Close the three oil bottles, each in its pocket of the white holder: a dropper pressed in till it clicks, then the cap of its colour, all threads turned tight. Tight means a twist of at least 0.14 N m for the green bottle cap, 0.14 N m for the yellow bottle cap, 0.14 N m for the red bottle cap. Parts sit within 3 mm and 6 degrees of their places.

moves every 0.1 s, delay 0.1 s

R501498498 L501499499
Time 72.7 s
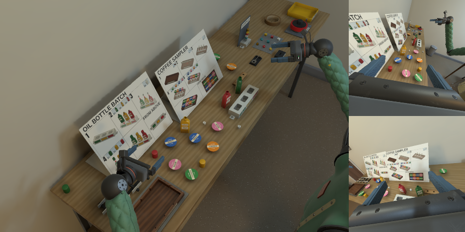C549 R612742559405526519522508597110e736821502 L476756428545530584589495454110e496798279

B501497500
B502489499
B503478498
L502498502 B505468497
B507458496
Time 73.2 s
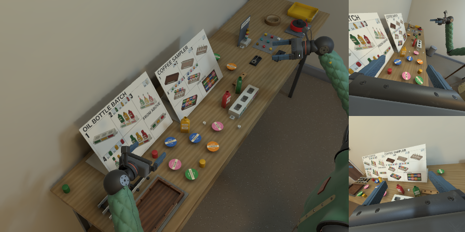C549 R615741565406526520523507597110e738821507 L478756435545530584589495454110e497798285

R502501503 B508452496
B508448495
B508447495
B508448495
B508450495
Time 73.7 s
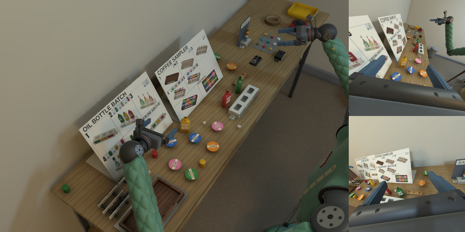C549 R627743590406526521524508597110e749821530 L487756462547531583588495453110e504798312

B507456496
B506464496
B504474497
B503485499
hold
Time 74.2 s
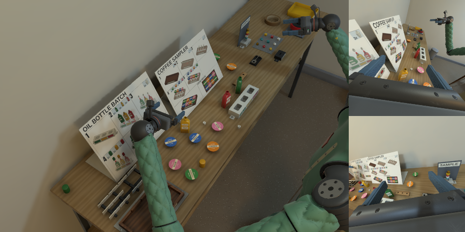C549 R637743611406526523525508596110e758820550 L496756485548531582587495451110e511798335

hold
L500499498
hold
hold
hold
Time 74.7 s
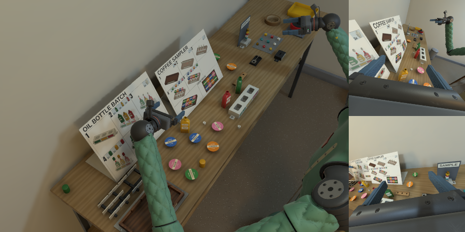C549 R637742611406526523525508596110e758821551 L496756485548530582587495451110e511798336

hold
hold
hold
hold
R501499499
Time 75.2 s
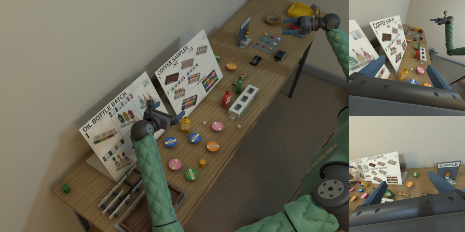C549 R637742612406526523525508596110e758821551 L496756485548531582587495451110e511798336

hold
hold
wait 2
Re500497500 L501499499e501499503
Le501498503
Re500496497 Le502497502
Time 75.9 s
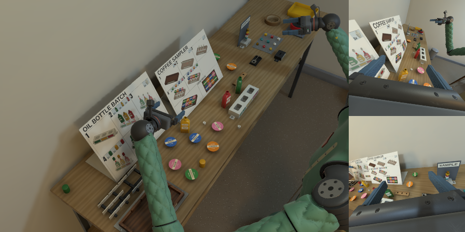C549 R637742612406526523525508596110e758821550 L496756485548531582587495451110e511797336

Re500496496 Le502497502
R500499499e500495495 L500499498e502496502
Re500494494 Le503495502
Re500494493 Le503494501
Re499493492 Le504493501
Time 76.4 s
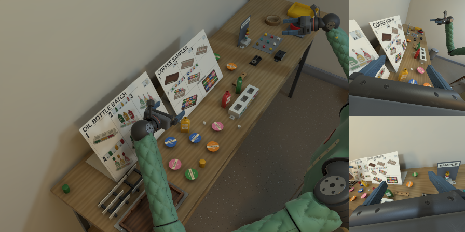C549 R637743612406526523525508596110e759819547 L496756485548531582587495451110e513795335

Re500492491 Le504492501
Re500491490 Le504491501
Re500491489 Le505491501
Re500490489 Le505490501
Re500489489 Le505489501
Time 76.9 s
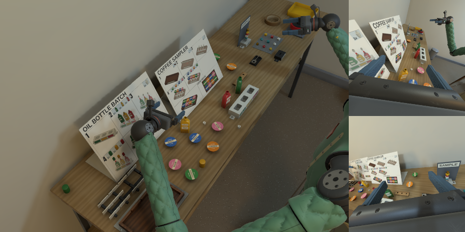C549 R637742612406526523525508596110e759815540 L496756485548531582587495451110e515790334

Re499489488 Le505489501
Re499488488 Le506489501
Re499487488 Le506488501
Re499487488 Le506488501
R501499498e499487488 Le506488502
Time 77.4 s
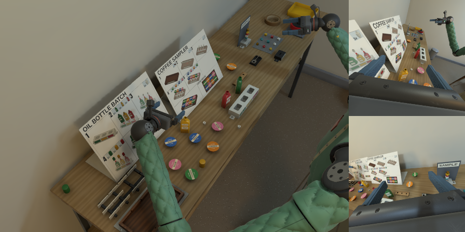C549 R637743612406526523525508596110e759809533 L496756485548531582587495451110e519783332

Re499486489 Le506488502
Re498487489 Le505488502
Re498487490 Le505488502
Re498486490 Le505488502
Re498486490 Le506488503
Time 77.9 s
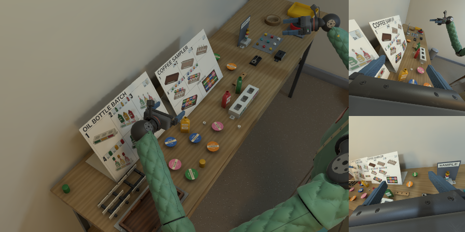C549 R637743612406526523525508596110e759802525 L496756485548531582587495451110e522777331

Re498486491 Le506488503
Re498485491 Le505487503
Re497486491 Le505488503
Re497486492 Le505488503
Re497485492 Le505488503
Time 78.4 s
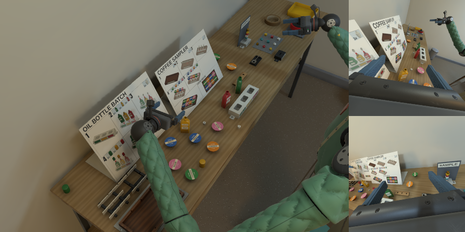C549 R637743612406526523525508596110e759795518 L496756485548531582587495451110e525770331

Re497485492 Le505488504
R500497498e497485492 Le505487504
Re496484492 Le505486504
Re496486493 Le504488504
R501498499e497488495 Le503490504
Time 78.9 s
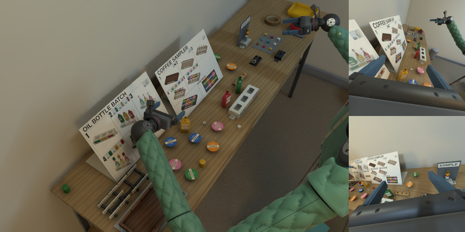C549 R637743612406526523525508596110e758787511 L496756485548531582587495451110e528762330

Re497491497 Le502493504
Re497492498 L501498499e502494504
Le502495504
hold
Re498496501 Le500497504
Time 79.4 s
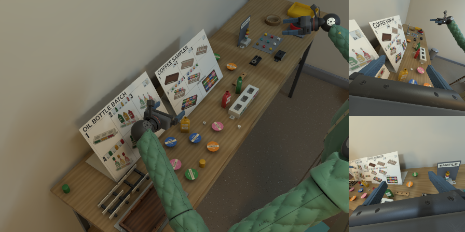C549 R637743612406526523525508596110e757782507 L496756485548531582587495451110e530758331

L500497499
hold
hold
hold
hold
hold
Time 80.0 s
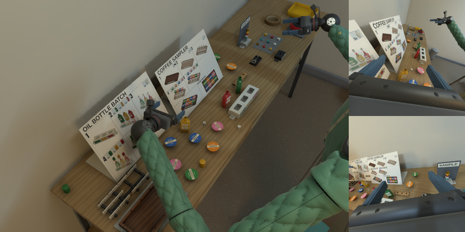C549 R637743612406526523525508596110e757781507 L496756486548531582587495451110e531757331

Re506492506
Re521481511
Re531472515
Re533469517 L501499498
Re531467518
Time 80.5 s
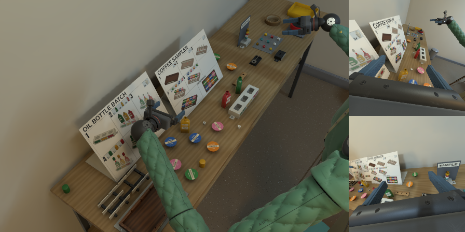C549 R637742612406526523525508596110e765774510 L496756485548531582587495451110e531757331

Re530466519
Re527466519
Re525465520
Re523463520
Re521463520
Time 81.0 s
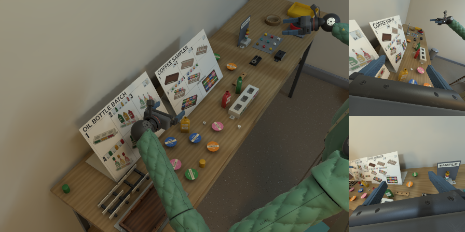C549 R637742612406526523525508596110e782755518 L496756485548531582587495451110e531757331

Re519462521
R501498498e516463521
Re513464520
Re511465520
Re509465520
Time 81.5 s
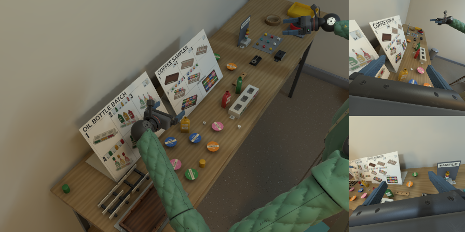C549 R637742612406526523525508596110e793735527 L496756485548531582587495451110e531757331

Re507467519
Re505468519
Re504472517
Re501480514
hold
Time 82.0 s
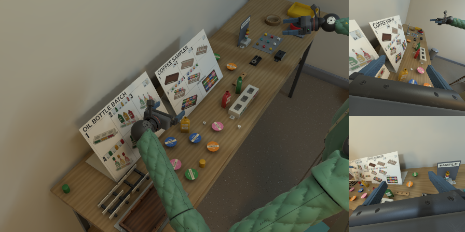C549 R637742612406526523525508596110e797718535 L496756485548531582587495451110e531757331

hold
R488501491500497501500e489519504 L500499499506503513460
R474504483499494503500e481531508 L500499499512507528460
R463505477499493504500e476526517 L500501500512508540460
R456506472499491503500 L500502501510508548460
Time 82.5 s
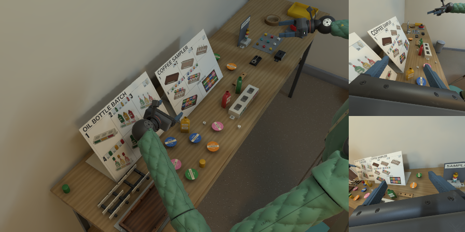C549 R630744607404523517520510598110e794723536 L496756485544535583581524447083e532758331

R454505469498491503500 L499502500506508552468
R455505468498492503500 L499502500501509552500
R455504466499492503500 L500501500497511554500
R455504465499492502500 L501501500494513553500
R456504465498493501500 L501501500492517551500
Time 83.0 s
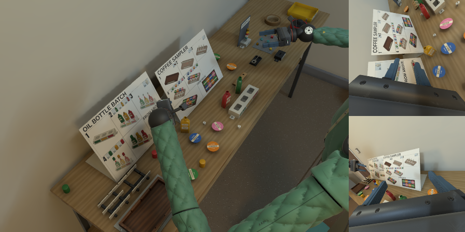C549 R607747593402519503505513599110e780731549 L496758487516558580523576440040e528751326

R458503466498494501500 L502500501491521547500
R463502468499495501500 L504500502493523539500e484480504
R466501469499496501500e465474544 L506499502495525534500
R472501472499497500500e466468543 L505498501496524528500
R480500478499498499500 L505498501497520521500
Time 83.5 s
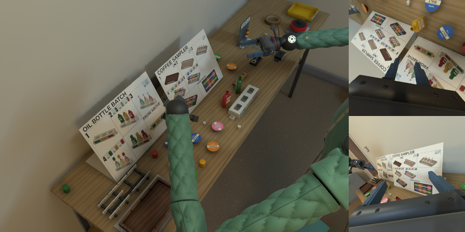C549 R583750574402516492494516599110e763723570 L497759489490570571434549443040e520741325

R484500482 L505498500498516516500
R486500484500498500500 L504498500498514514500
R486500484500498500500e475495516 L504499501498515515500
R486500484499499499460e475494516 L504499502498515514500
R487499486499499499460e476495514 L504500501498514513500
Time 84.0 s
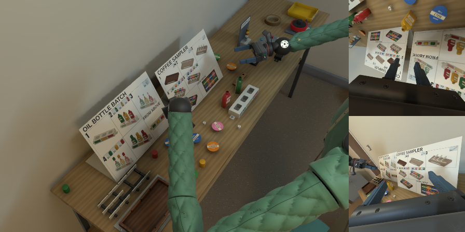C549 R574751566402517489492517598110e750710584 L499759490490570571410524464040e516735326

R487501485500499499460e477499512 L504501501498514514500
R487501484500499499460 L504501501499514514500
R488500484500499499471 L504500500499514514500
R488500484e479506507 L504501500498514514500
R485501481499500499500e476511506 L504502501498516517500
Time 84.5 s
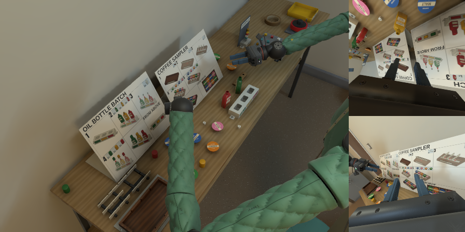C549 R566752558402518488491518598040e739708591 L501760491491570571401498489040e514731326

R482503477499500498500e470514506 L506505502498520520500
R480503475499500497500e469515506 L506505502497522522500
R478504472499502496500e465518505 L506507503497525525500
R474508465498504495500e456525503 L508511504496531531500
R472512462498507492500e449527503 L509514504495536536500
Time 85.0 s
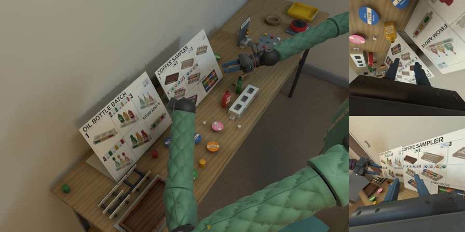C549 R556755546403522489493520598040e725714593 L504764493491570571413460528040e511725327

R476517465499510489500 L509515504496538538500
R485519474499512487500 L509515504497538538500
R495520483499514487500 L509515504497539538500
R503519494500515487500 L509515504497539537500e486473517
R508518501500515487500 L509515503497539538500
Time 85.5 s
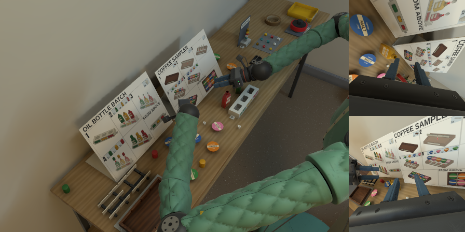C549 R546766531410543509519522596040e703727593 L508774497492569572503428569040e505715332

R512517505500514488500 L507513503497538538500
R516517508500515488500 L506512503498538538500
R518516510500515488500 L505509502498538538500
R520515512501515488500 L504508500498538539500
R523513513501515488500 L503504500498533534500
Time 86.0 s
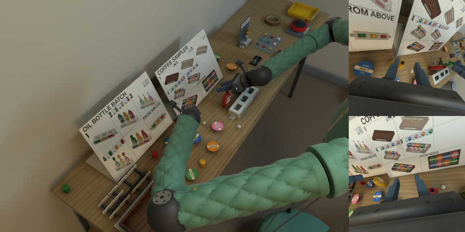C549 R553776535427561531549514586040e696732591 L511781498495568573587467537040e498699340

R525512513501516488500 L502502499499525526500
R525510512501515489500 L501499499499516516500
R521507509501512491500 L501499499499507507500
R516504506500508493500
R507501503500504497500
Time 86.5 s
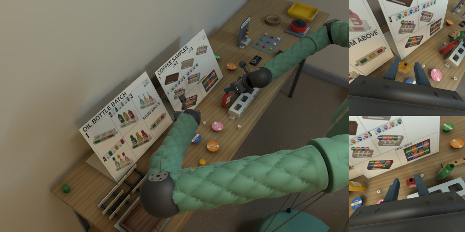C549 R565782542450573547570501572040e694735590 L512782499496568573600501505040e495687347

hold
L501499498
hold
R501498499
hold
R502497498 L502498499
hold
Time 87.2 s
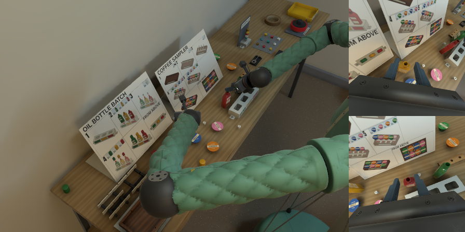C549 R566782542453574548572500570040e694735590 L512782499496568573600500505040e495687347

L502498498
hold
hold
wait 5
R500500499
R498507501
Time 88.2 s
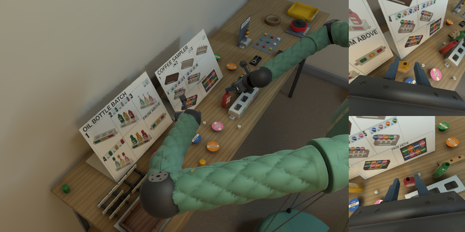C549 R567782542453574548571500570040e694735590 L512782498496568573600500505040e495687347

R496515504
R495519505
R496518504
R497512502
R499505501
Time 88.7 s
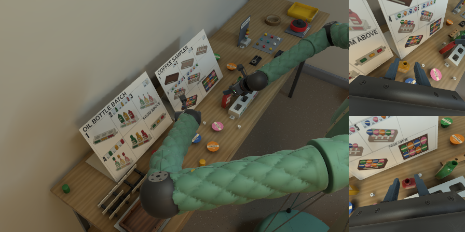C549 R564790544453574548571500570040e694737588 L512782498496568573600500505040e495687347

R500500500
hold
R500498498500500500460
hold
hold
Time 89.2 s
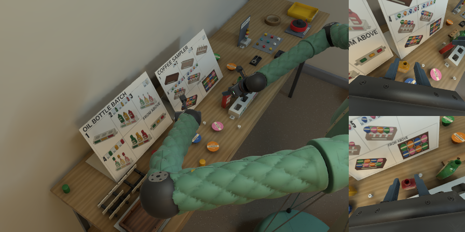C549 R564791545453574548572500570034e694737588 L512782498496568573600500505040e495687347

hold
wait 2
R500497499
R501489499501499500500
R502478499
R508466501500498500500
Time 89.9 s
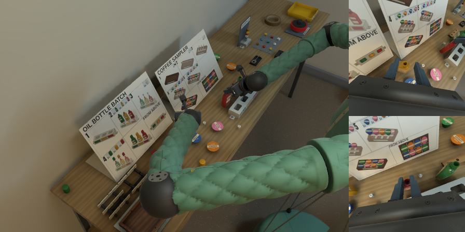C549 R564789545452573548571500571017e694737588 L512782498496568573600500505040e495687347

R518461503500496500500
R532469507500496500500 L501498499
R544483510500496500500
R548492516500496500500
R547497522500496500500
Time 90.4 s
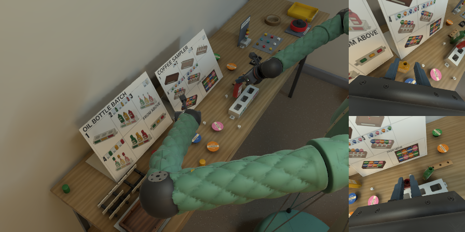C549 R577775548450574545567500575017e708722594 L512782498496568573600500505040e495687347

R542501528500496500500
R535503530500497500500
R525508523500497500500
R514513513500497500500
R506509505
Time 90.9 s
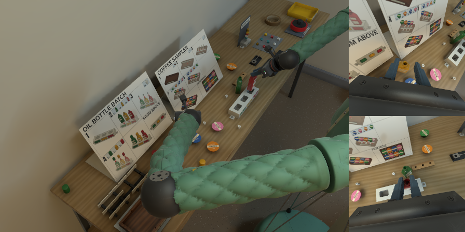C549 R598778563446574541561500579017e733699595 L512782498496568573600500505040e495687347

R502502501
R501499498
hold
R501498498
hold
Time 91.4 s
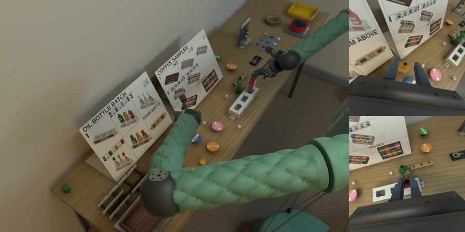C549 R599780564446574541560500580017e735697595 L512782499496568573600500505040e495687347

R500498498
R499498498
hold
hold
hold
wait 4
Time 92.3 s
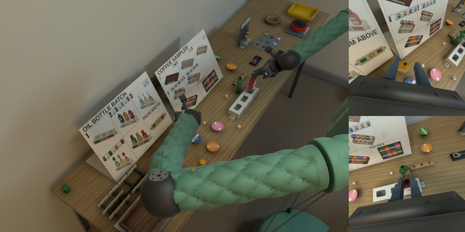C549 R598779564446574541560500580017e735698595 L512782499496568573600500505040e495687347

hold
R500503499
R500507500
R500509500
R501509499501500499500 L500500499
R501511498 L500508502
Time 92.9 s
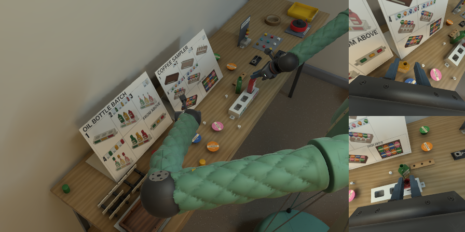C549 R598783564446574541560500580017e734699595 L512782499496568573600500505040e495687347

R501514498500500500500 L500516506
R500514499 L499519508
R501511499 L500518507
R501505499 L500511504
L500504501
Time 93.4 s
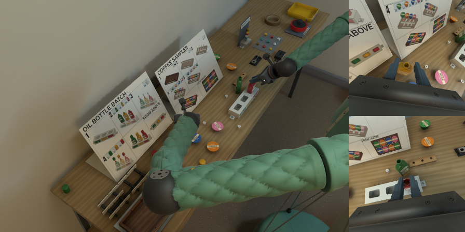C549 R598790564446574541560500580017e733703594 L512790502496568573600500505040e495693351

L501501499
hold
hold
R500500498500500499523 L500498499501500500460
hold
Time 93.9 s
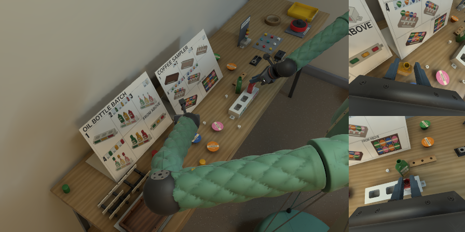C549 R598790564446573541560500580017e733703594 L511792503496568573600500505040e496694352

hold
hold
hold
R501497499
R501496499 L501497499500499500500
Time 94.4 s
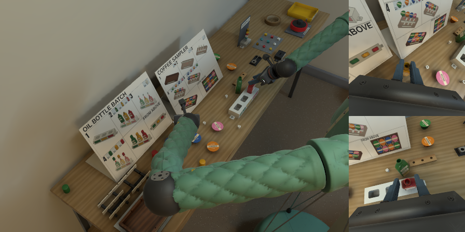C549 R598791564446574541560499580040e733704594 L511792503496568574600500505016e496695352

R501489499 L501489499500498500500
R502482501500501500500 L502480499500497500500
R510477510500506500500 L507471503500492500500
R519476520500509500500 L515467508500486500500
R525477529500509501500 L525472514500484500500
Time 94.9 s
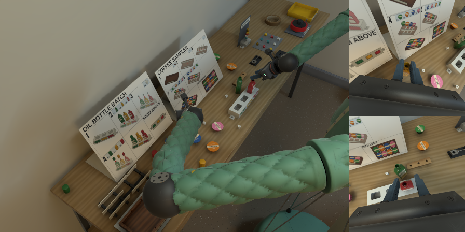C549 R601783567449574544565500576040e735699595 L513782504489568573599500515016e496694350

R529478535500509500500 L534479520500484500500
R531480537500508500500 L539487524501486500500
R532480538500508500500 L543494525501487500500
R531481536500508500500 L543498524500487500500
R528481533500508500500 L543498524500486501500
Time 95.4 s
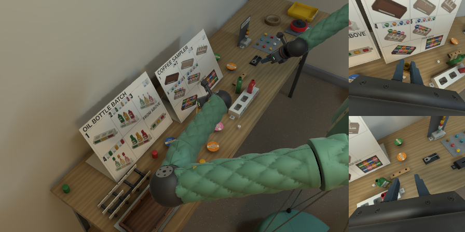C549 R617772587456574551576500565040e748677593 L533775516470568567591500541016e498708364

R521486523500506500500 L542498523500487501500
R514490514501504500500 L543498523501487500500
R507495506 L542499523501487500500
R502498500500501500500 L542499523500487500500
L543499523500487500500
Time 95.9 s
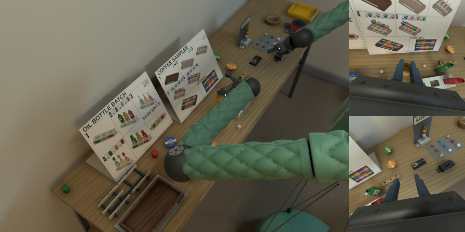C549 R625768597460574555581500559040e754663589 L555775530454568558578500562016e507723392

R500498498 L543498523500487500500
L544499523500488500500
L542500522500489500500
L541503521500488500500
L539506520500487500500
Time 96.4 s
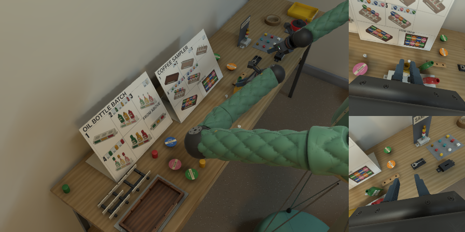C549 R625768597460574555581500558040e754664589 L578775543442568545562500579016e524735422

L528508513501488501500
L515508506501490501500
L505505500500494500500
hold
hold
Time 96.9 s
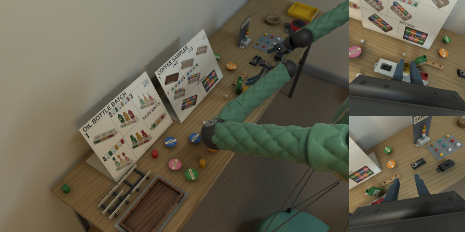C549 R625768597460574555581500558040e754664589 L589780549435568534547500588016e539743437

hold
hold
hold
R501499499
R501499499
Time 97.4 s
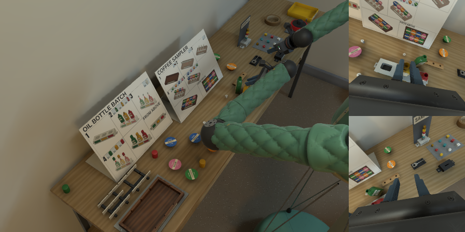C549 R625767597460574555581500558040e754664589 L589780549435568534547500588016e539743437

hold
hold
hold
L501498499
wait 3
L499502499
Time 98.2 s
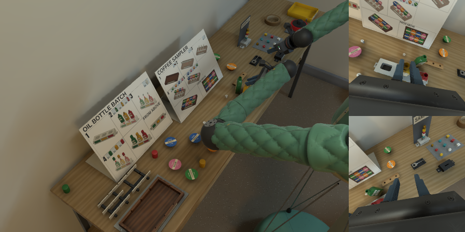C549 R625768597460574555581500558040e754664589 L589780549435568534547500588016e539743437

L498506499
L499508499
L500508499
L501511498
L501514498
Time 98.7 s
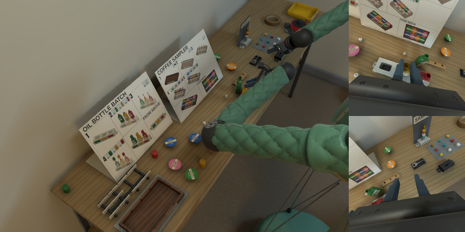C549 R625768597460574555581500558040e754664589 L588784549435568534547500588016e540744436

L501514499
L500510499
L500505498
L501501498501500500523
hold
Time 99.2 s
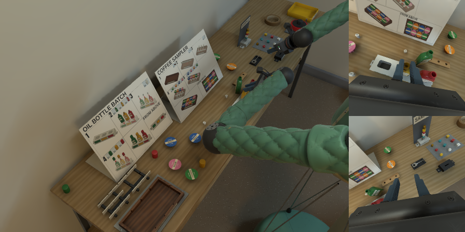C549 R625768597460574555581500558040e754664589 L588790549435568534547500588016e541746435

hold
hold
R499499498 L500497499
R491502492500497500500 L500490499
R481505485500493500500 L499482497500501500492
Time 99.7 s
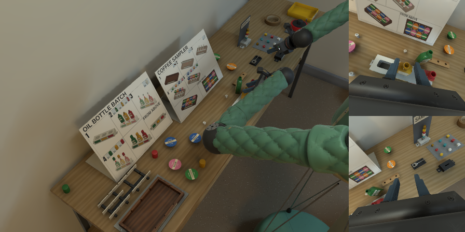C549 R625768597460574555581500559040e754664590 L588790549435567535547500588039e541746435

R472509478500490500500 L492479487500505499500
R466511474501489500500 L484481475500507499500
R462511471501488500500 L477484466500507500500
R461511471500487500500 L475486461500506500500
R462512472500487500500e474536507 L474488458499506500500
